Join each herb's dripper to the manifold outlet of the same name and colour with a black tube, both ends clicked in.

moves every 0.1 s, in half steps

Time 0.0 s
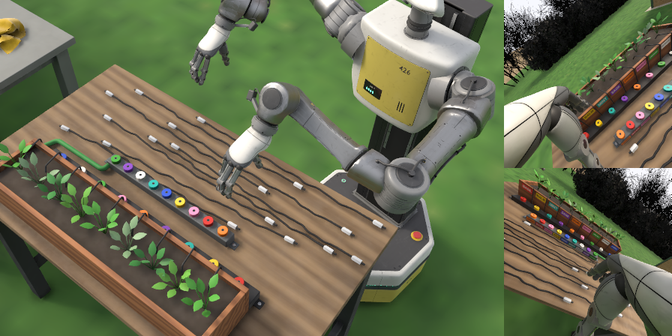C551 R472789586500600500428500431104t509490633i525612635m507613635r489613631e526744686 L495770464500600500572500569104t509510633i525388635m506387635r489387631e589746438

R503498500 L503498500
Li499500500m500502500
Li497500500m499521498r499511501
Li494500500m498547484r499545493
Li493500500m500557458r500563468
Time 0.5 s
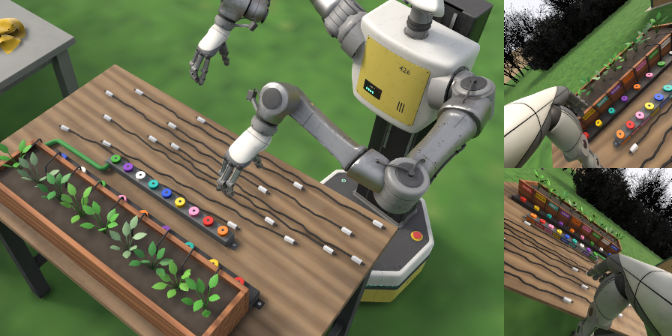C551 R472789586500600500428500431104t509490633i525612635m507613635r489613631e526744686 L495770464500600500572500569093t509510633i522388635m505413631r488406632e588746438

Lm501540455r501552444
Lm502516469r502523451
Lm501504488
Lm500501493r500499492
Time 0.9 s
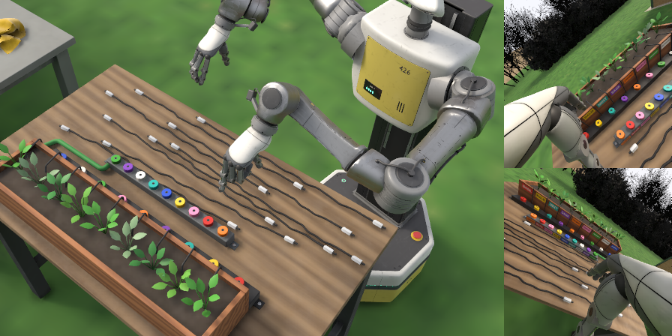C551 R472789586500600500428500431104t509490633i525612635m507613635r489613631e526744686 L495770464500600500572500569073t509510633i517389635m507453586r489457574e588746438

Lm500500495
Ri499500500m500498500 Lr500500499
Ri497500500m499479498r500489501
Ri494500500m498453484r499455493
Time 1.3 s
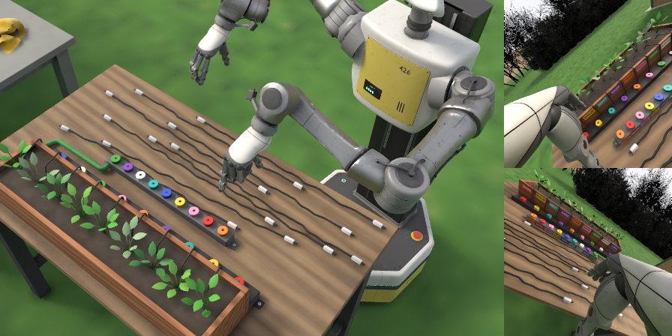C551 R472789586500600500428500431103t509490633i524612635m506606635r489610632e526744686 L495770464500600500572500569073t509510633i517389635m507453581r489457571e588746438

Ri493500499m500443458r499437468
Rm501460454r500448443
Rm502484468r500477451
Rr501496478
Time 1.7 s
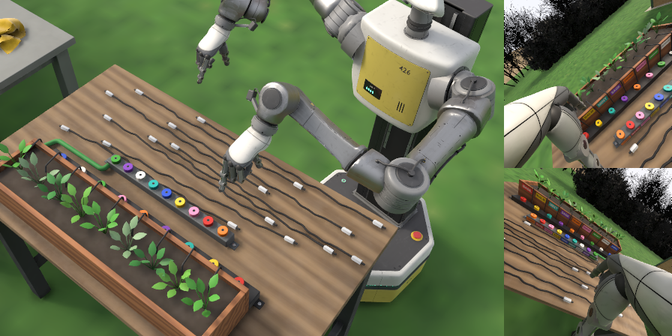C551 R472789586500600500428500431074t509490633i517612634m506548587r488543579e526744686 L495770464500600500572500569073t509510633i517389635m507453581r489457571e588746438

Rm500499493r502500493
Rr501501497
Rm500500497
hold
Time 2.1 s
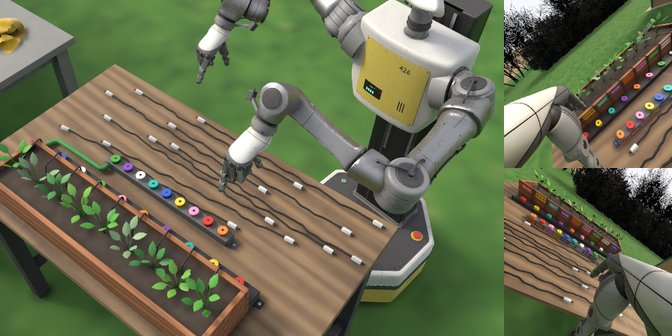C551 R472789586500600500428500431073t509490633i517612634m507547580r489544572e526744686 L495770464500600500572500569073t509510633i517389635m507453581r489457571e588746438

hold
R503494500 L504494499
R503486500e498484497 L504486499e498490501
R503474500e496474498 L503476500e498478501
R504464499e496464498 L503466500e497466502
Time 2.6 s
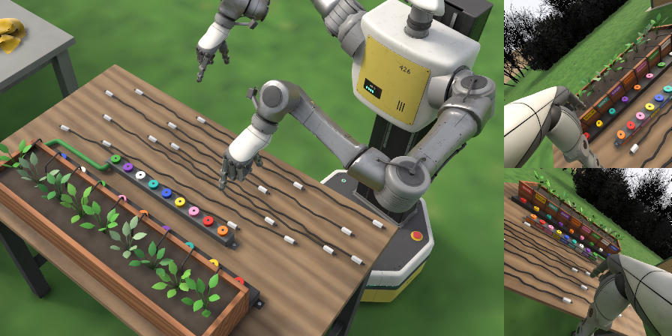C551 R472787586500600500428500431073t509490633i517612634m507547580r489544572e526741686 L495768464500600500572500569073t509510633i517389635m507453581r489457571e588744438

R504456499e496454498 L503456500e498458501
R503450500e496450498 L504450499e498454501
R503440500e496450498 L504442499e497448502
R503440500e496450498 L503440500e497448502
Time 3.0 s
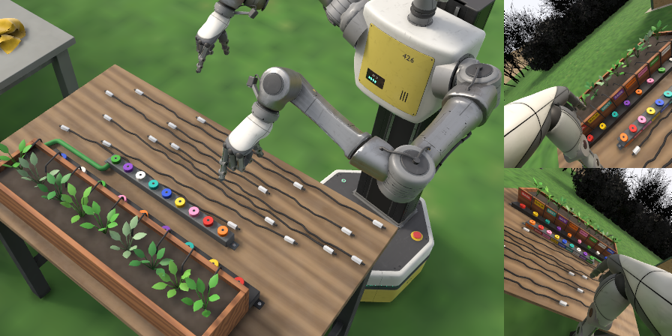C551 R473777586500600500428500431074t509490633i517612634m507547580r489544572e526732686 L495758464500600500572500569073t509510633i517389635m507453581r489457571e588734438

R503444500e496450498 L503444500e497450502
R503450500e496450498 L503450500e497454502
R502450499e496450498 L504450499e498454501
R503450498e496448498 L503450500e498452501
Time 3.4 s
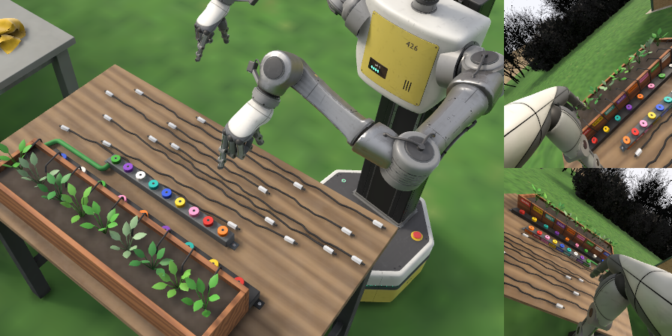C551 R472766586500600500428500431074t509490633i517612634m507547580r489544572e526722686 L495747464500600500572500569073t509510633i517389635m507453581r489457571e588723438

R504450499e497448500 L503452500e497452502
R504452502e499450498 L503452500e498454501
R503454500e497452500 L504456499e497458502
R503452500e496454498 L504452499e498456501
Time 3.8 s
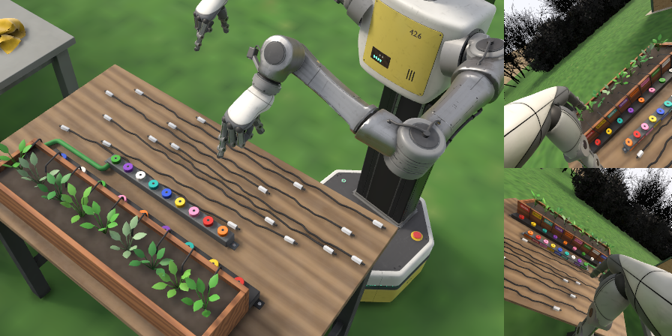C551 R472756586500600500428500431074t509490633i517612634m507547580r489544572e526712686 L495737464500600500572500569073t509510633i517389635m507453581r489457571e588714438

R504450499e496452498 L503452500e498454501
R504450499e496450498 L503450500e497452502
R503452500e496450498 L504452499e498456501
R503450500e496448498 L504450499e498454501
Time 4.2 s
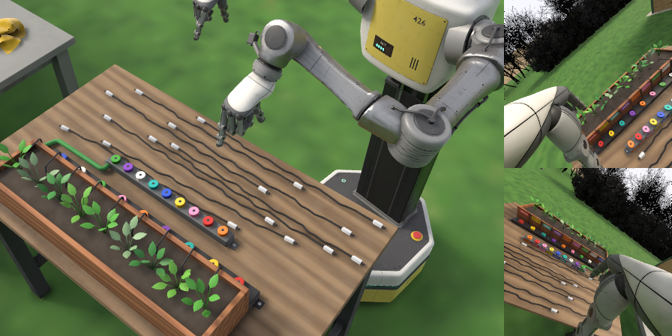C551 R472746586500600500428500431074t509490633i517612634m507547580r489544572e526702686 L495727464500600500572500569073t509510633i517389635m507453581r489457571e588704438

R503452500e497448500 L504454499e497454502
R504450499e496450498 L503452500e497452502
R504450499e496450498 L503450500e497452502
R503454500e496450498 L504454502e498456501
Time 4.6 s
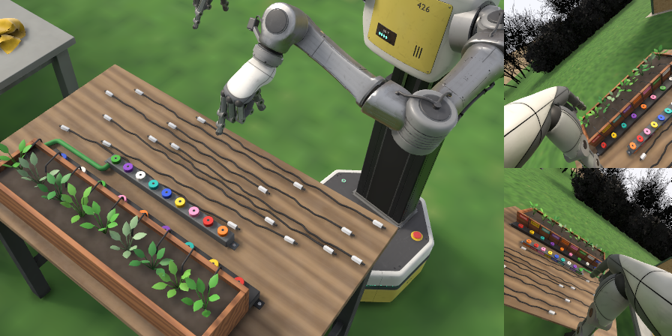C551 R473736586500600500428500431074t509490633i517612634m507547580r489544572e526692686 L495717464500600500572500569073t509510633i517389635m507453581r489457571e588694438

R503464500e499450498 L506462501e497460500
R503472500e499462498 L504474499e497470500
R504482499e496480498 L504482499e498484501
Re496492498
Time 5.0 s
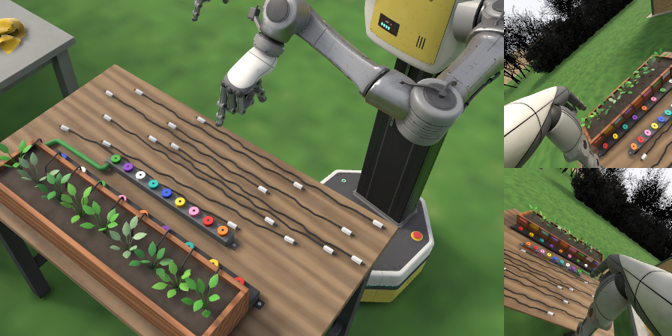C551 R472731586500600500428500431074t509490633i517612634m507547580r489544572e526685686 L495712464500600500572500569073t509510633i517389635m507453581r489457571e589687438

L503496500
hold
hold
hold
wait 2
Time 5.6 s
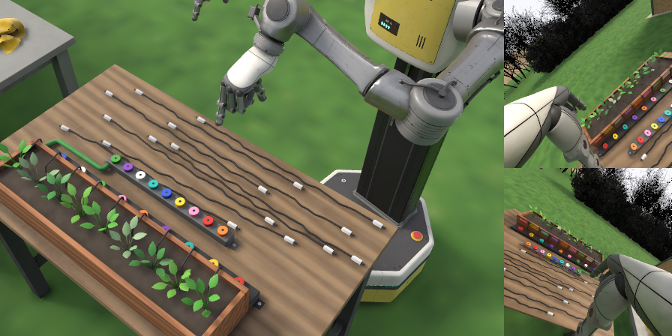C551 R472731586500600500428500431074t509490633i517612634m507547580r489544572e526685686 L495712464500600500572500569073t509510633i517389635m507453581r489457571e589687438

hold
B498498501
B492491504
B483481508
B475472512
